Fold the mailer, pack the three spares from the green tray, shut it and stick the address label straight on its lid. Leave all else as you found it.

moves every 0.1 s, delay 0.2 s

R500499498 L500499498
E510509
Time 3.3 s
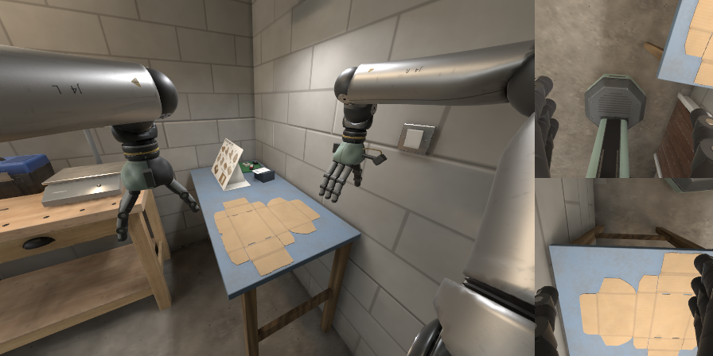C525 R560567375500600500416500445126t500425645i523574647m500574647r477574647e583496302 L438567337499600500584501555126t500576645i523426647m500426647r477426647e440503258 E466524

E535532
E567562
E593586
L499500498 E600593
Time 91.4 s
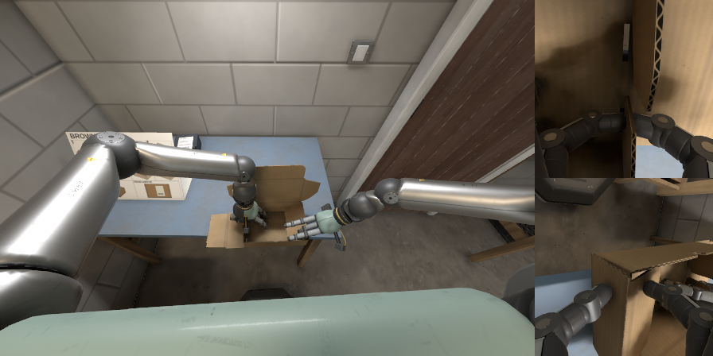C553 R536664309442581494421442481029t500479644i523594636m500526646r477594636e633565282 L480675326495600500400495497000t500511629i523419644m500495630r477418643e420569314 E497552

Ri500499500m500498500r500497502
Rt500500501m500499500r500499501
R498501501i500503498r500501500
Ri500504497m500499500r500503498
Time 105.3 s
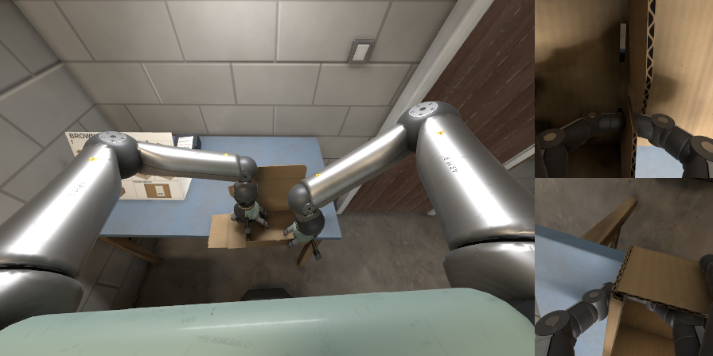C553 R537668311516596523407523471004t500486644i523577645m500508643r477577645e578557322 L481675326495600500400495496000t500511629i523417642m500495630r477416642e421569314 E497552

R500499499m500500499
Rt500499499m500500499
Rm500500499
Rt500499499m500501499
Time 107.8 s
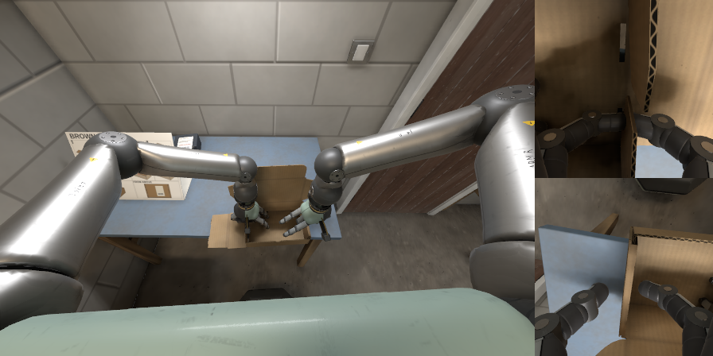C553 R540653318503600505402504483028t500476645i523600632m500522646r477601631e602546313 L481675326495600500400495496000t500511629i523417642m500495630r477416642e421569314 E497552

R504499508498506501500e503496498
Re500496500
R499500499
hold
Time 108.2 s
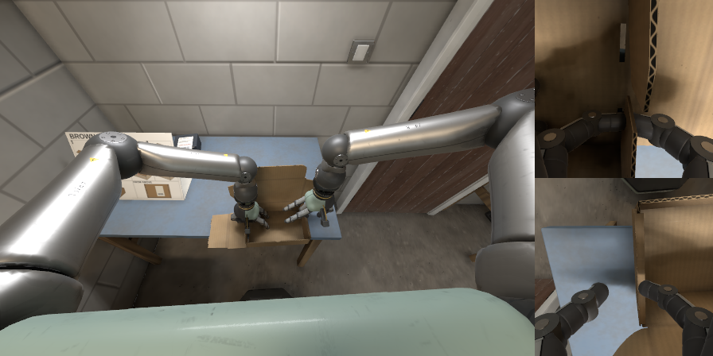C553 R542652323502600500400502494028t500476645i523600632m500522646r477601631e604545311 L481675326495600500400495496000t500511629i523417642m500495630r477416642e421569314 E497552

hold
R500509500
R500517500
R500519500
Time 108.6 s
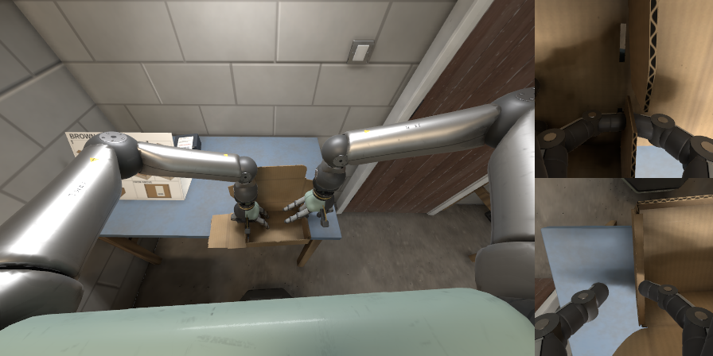C553 R542654323502600501400502494028t500476645i523600632m500522646r477601631e604546312 L481675326495600500400495496000t500511629i523417642m500495630r477416642e421569314 E497552

R500516500
R502513500m500503502
Rm500505505
Rm500507506
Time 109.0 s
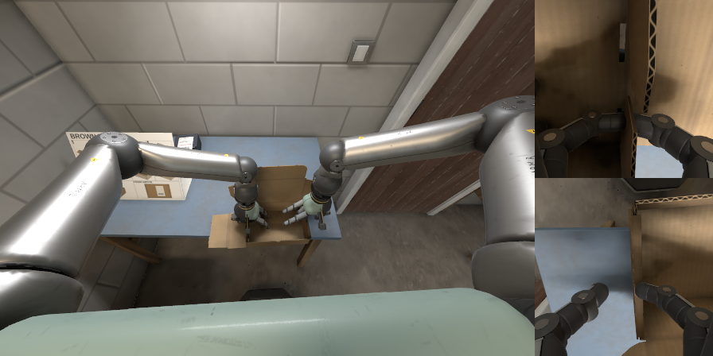C553 R541658323500600501400500494024t500476645i523600632m500518642r477601631e604550313 L481675326495600501400495496000t500511629i523416642m500495630r477416642e422569315 E497552

Rm500508507
Rm500509507
Rm500510508
R504510500m500511508
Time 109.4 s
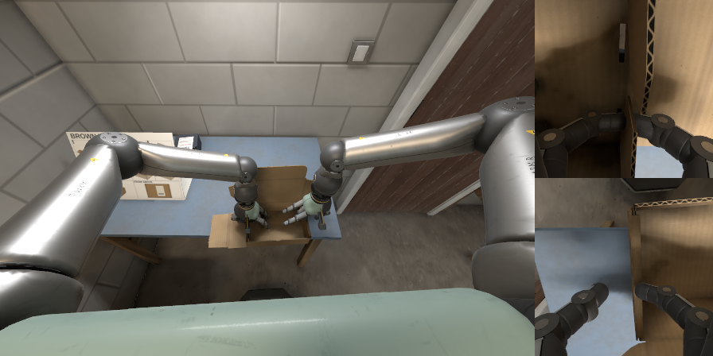C553 R541658323500600501400500494024t500476645i523600632m500518643r477601631e604550313 L481675326495600500400495496000t500511629i523416642m500495630r477416642e422569315 E497552

R502513500m500512508
R501516500m500514508
R500518500m500516508
R501520500m500520509
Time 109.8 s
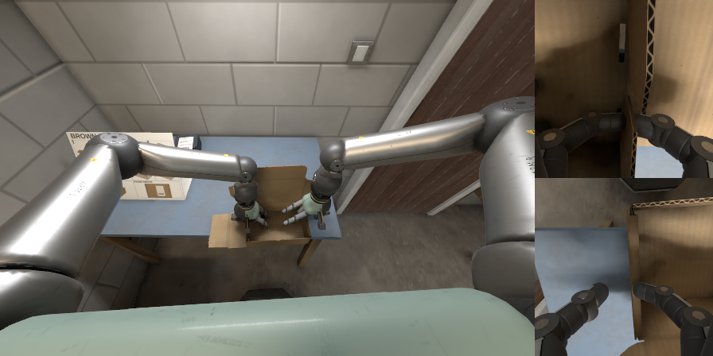C553 R540658323500600501400500493021t500476645i523600632m500515643r477601631e604550313 L481675327495600501400495496000t500511629i523416642m500495630r477416642e422569315 E497552

Rm500524510
Rm500527511
Rm500529511
Rm500530511
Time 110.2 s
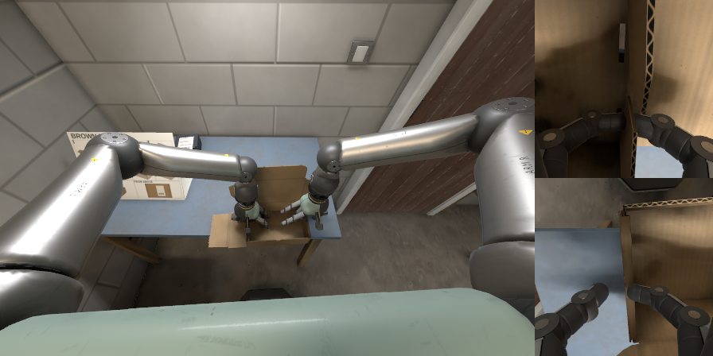C553 R539659324500600501400500493018t500476645i523600632m500511641r477601631e603550314 L481675327495600501400495496000t500511629i523416642m500495630r477416642e422569315 E497552

Rm500531511
Rm500532511
Rm500534510 L497509497
Rm500535510 L500501499e524492506
Rm500536510 L502494501t500486491i500504502m500522484r500504502e527483508
Rm500536510 L502494502t500496498i500501500m500508496r500501500e522486506
Rm500537510 Lt500501500i500499499m500500499r500499499
Rm500538510 Li500498499m500500499
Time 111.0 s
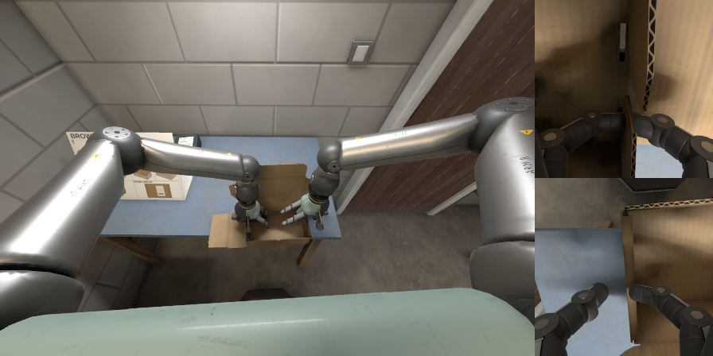C553 R539659323500600501400500493018t500476645i523600632m500512640r477601631e603550314 L482673327492600500400492496000t500511629i523418643m500495631r477417643e426564316 E497552

Rm500538510 Lt500501499i500499500m500499499
Rm500538510 Lm500499499
L500500500t500503498m500497499
Rm500538510 Lt500508500i500493496m500490499r500493496
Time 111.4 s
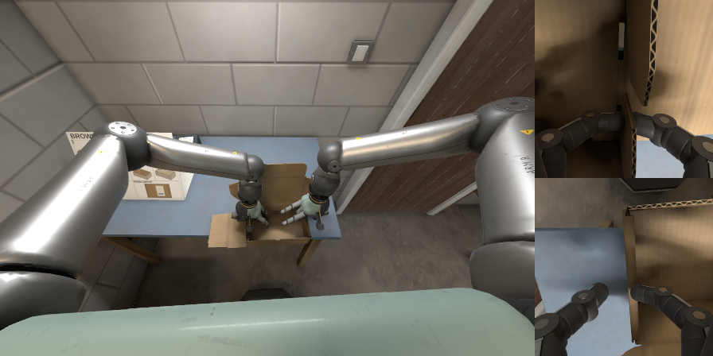C553 R540659323500600501400500493021t500476645i523600632m500514640r477601631e603550313 L481673327488599500401488497002t500513630i523416642m500494631r477416642e428564317 E497552

Lt500511499i500487492m500487499r500490494
Lt500510500i500487491m500488500r500489493
Lt500505500i500488491r500490493
Lt500501500r500492494
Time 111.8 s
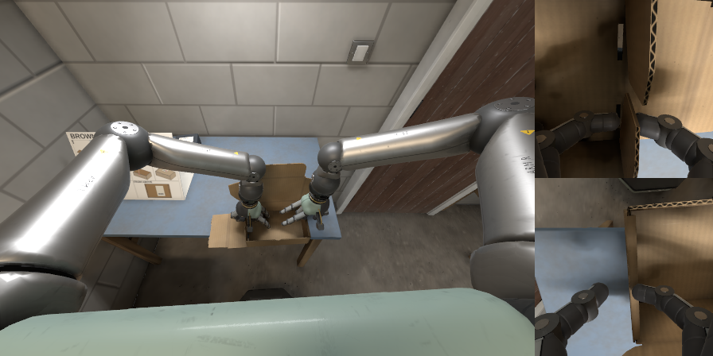C553 R539659323500600501400500493021t500476645i523600632m500515640r477601631e603550313 L481673327488599500401487497021t500521629i523406636m500482630r477408637e428564317 E497552

Li500494495m500499500r500493495
Rm500538509 Lr500495496
hold
L500502501
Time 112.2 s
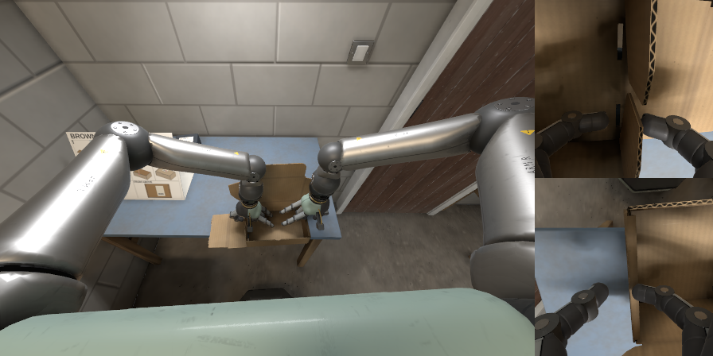C553 R539659323500600501400500493022t500476645i523600632m500515640r477601631e603550313 L481673327487599500401487497026t500523628i523399630m500479630r477399630e428564317 E497552

L500503500r500498498
L500504500500499498500
L500505499500499496500
L499505499500499496500
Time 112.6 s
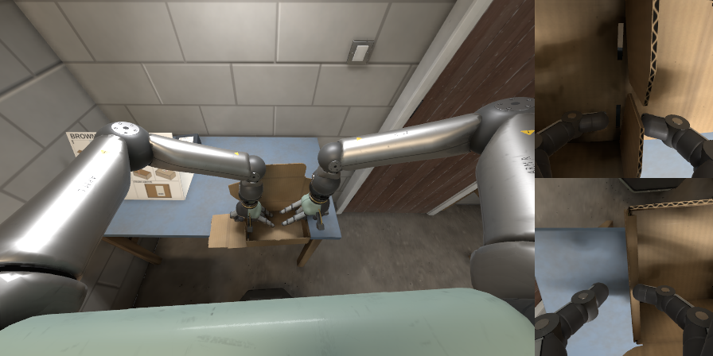C553 R540659323500600501400500493022t500476645i523600632m500516640r477601631e603550313 L481674326488599500401488496026t500523629i523398629m500479630r477399631e428565317 E497552

L499505499500499497500
Rm500536510 L499506500500499497500r500498498
L499507500500499497500
L499508500
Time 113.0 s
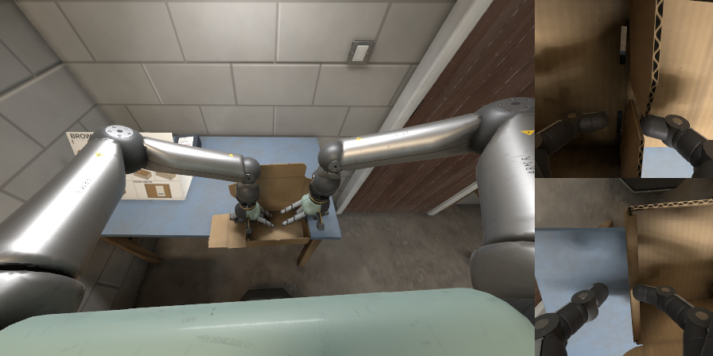C553 R540659323500600501400500493022t500476645i523600632m500516640r477601631e603550313 L481676326494600500400494494026t500523629i523398629m500479630r477399630e423567316 E497552

L499510500500500499500
L500511500
L500512500r500501501
Rm500535510 Lm500500501
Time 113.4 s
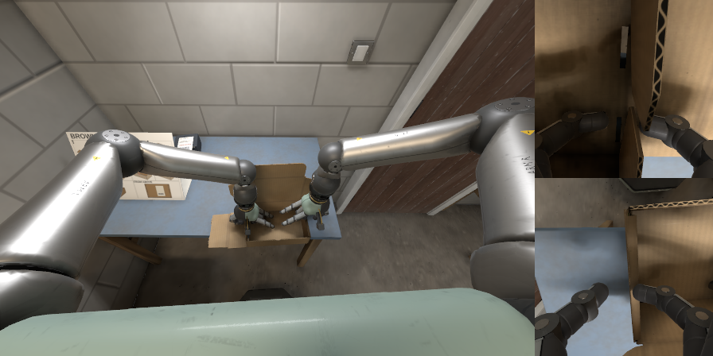C553 R540659323500600501400500493022t500476645i523600632m500516640r477601631e603550314 L481679326497600500400497494026t500523629i523397628m500479630r477397629e421569315 E497552

Lr500501500
Lt500496499i500504503m500505499r500502502
Lt500493498i500506505m500510497r500505504
R502516499 Lt500491497m500513495r500508507
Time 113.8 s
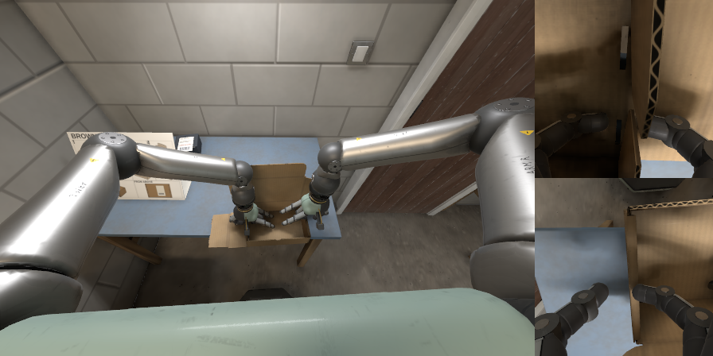C553 R540659324500600501400500494022t500476645i523600632m500516640r477601631e603550314 L481679327499600501400499494023t500522628i523397628m500481628r477397629e420569315 E497552

R504511499 Lm500510497r500508507
R505505499 Lt500505503i500501501m500492504r500501500
R505500499 Lt500508504i500502502r500499499
R503500499 Lt500510505r500499499
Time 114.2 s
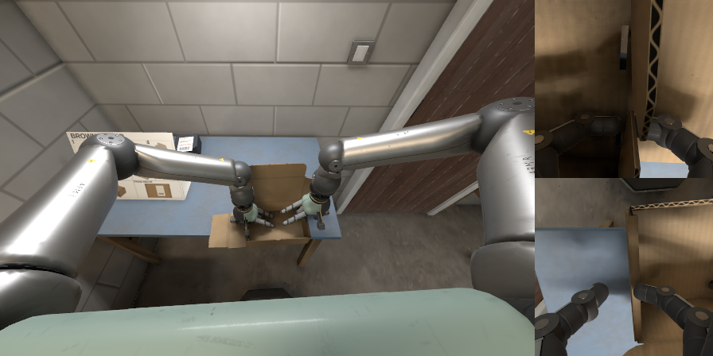C553 R541658323501600501400501494026t500476645i523600632m500520644r477601631e604550313 L481679326501600501400501494011t500516626i523397628m500488627r477397629e419569314 E497552

Rm500512502 Lt500510505m500492504r500501500
R500498500500500499500m500483498 Lt500510505m500492504r500500499
Rm500477497 Lm500492504
Rm500481497 Lt500509505m500492505r500501501
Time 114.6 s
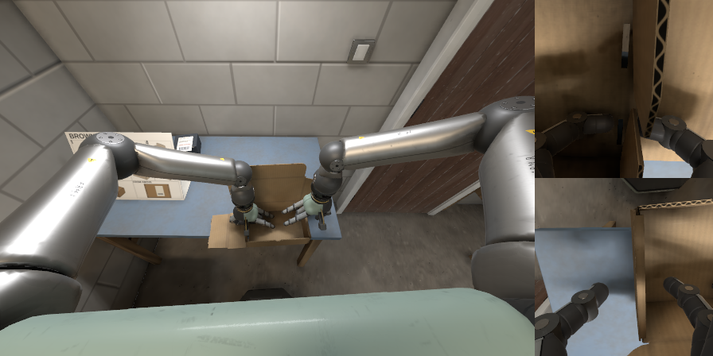C553 R541658322502600500400502494044t500476645i523600632m500537650r477601631e603549312 L481679325499600500400499495021t500521627i523397628m500483628r477397629e419569313 E497552

Li500502502m500492505r500500499
Rm500495499 L500500500500500500500m500492505
Rm500497499 Lt500507505i500502502m500492505
Rm500496499
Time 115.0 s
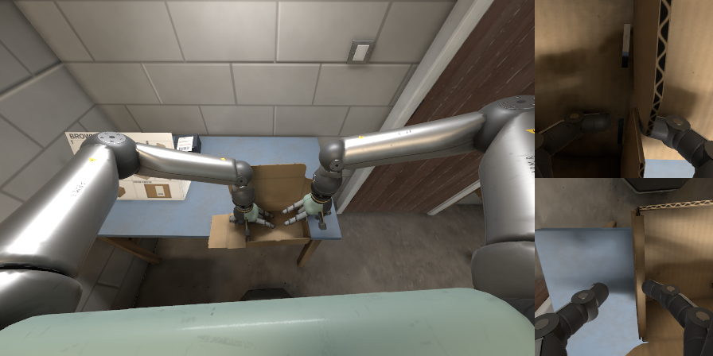C553 R541658322502600500400502494031t500476645i523600632m500525648r477601630e603549312 L481678326500600501400500495028t500524629i523398629m500479631r477398630e418568313 E497552

Rm500496499 Lt500503503i500500499r500498498
Lt500502502i500499499
R500500499 L499505498t500501502
R500499499m500497499 L498509497499499503500t500500502m500497502r500497497
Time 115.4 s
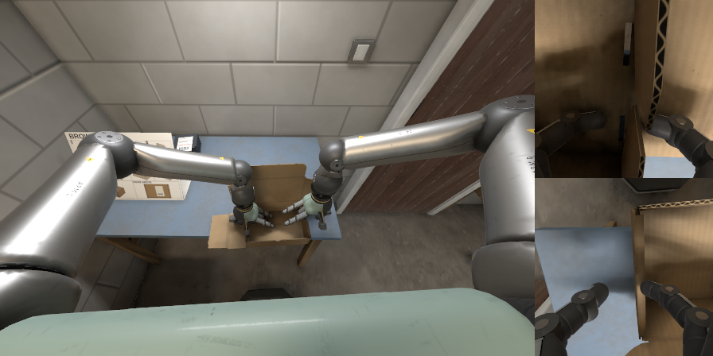C553 R541657322502600500400502494030t500476645i523600632m500524647r477601630e603549312 L481678325500600501400500495031t500526631i523399630m500478632r477400632e419568313 E497552

R501496499m500497499 L497511497499499504500t500499501
R501489500m500499499 L497511497m500498502r500497496
R500486500 Lt500498501r500497496
Rm500501500 Lm500499503r500496496
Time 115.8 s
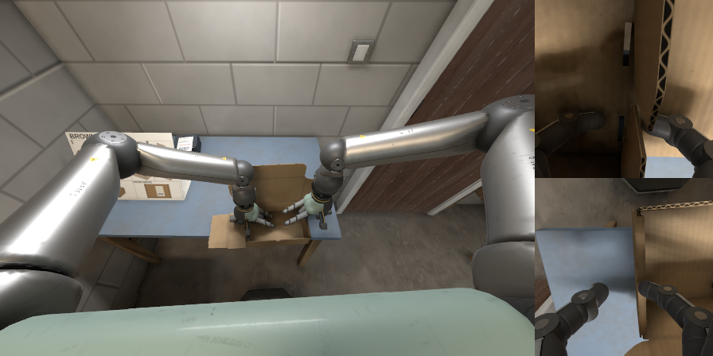C553 R542655322502600500400502494027t500476645i523600632m500521646r477601630e604548312 L481679326498600501400498494031t500525630i523397629m500477630r477398630e420569314 E497552

R499498500m500502501 Lt500498501m500500503
L498511497499500503500t500497501m500501503r500496495
Lr500496495
Li500502501m500502503
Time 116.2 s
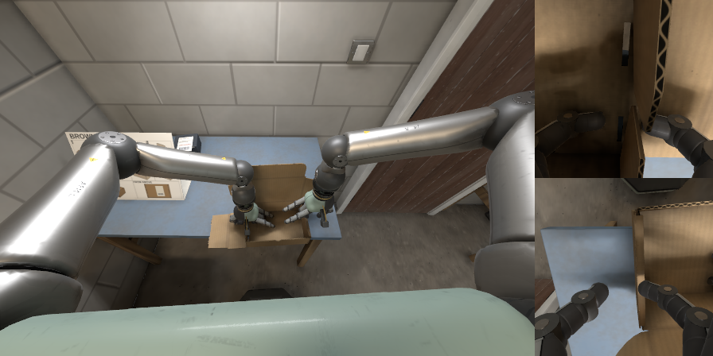C553 R542653322502600500400502494029t500476645i523600632m500523647r477601630e604547311 L481679326498600501400498494030t500524630i523396628m500477630r477397629e420569314 E497552

Lt500497501i500502502r500497495
Lm500502504r500496495
R499499500 Lt500497500i500502502m500503504r500495494
R498499500 Lr500495493
Li500501501r500496494
